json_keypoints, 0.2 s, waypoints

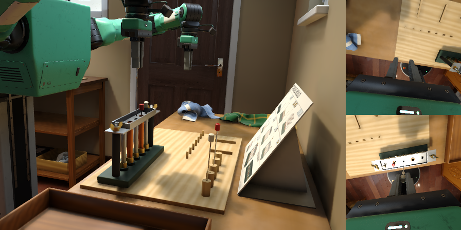R 429 -70 324, 1 0 -100, 0 -100 0, 13. L 482 334 293, 0 0 -100, 1 -100 0, 27. Base. Camera 778 -922 387, -26 94 -22, 96 28 4
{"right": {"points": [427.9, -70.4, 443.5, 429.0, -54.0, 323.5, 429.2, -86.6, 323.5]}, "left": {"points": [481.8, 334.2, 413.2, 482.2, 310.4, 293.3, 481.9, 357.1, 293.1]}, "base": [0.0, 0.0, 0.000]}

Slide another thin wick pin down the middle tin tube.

{"right": {"points": [428.9, -70.4, 434.6, 430.0, -60.4, 314.6, 430.0, -80.4, 314.6]}, "left": {"points": [482.1, 334.3, 413.0, 482.4, 310.5, 293.1, 482.1, 357.2, 293.0]}, "base": [0.0, 0.1, 0.000]}
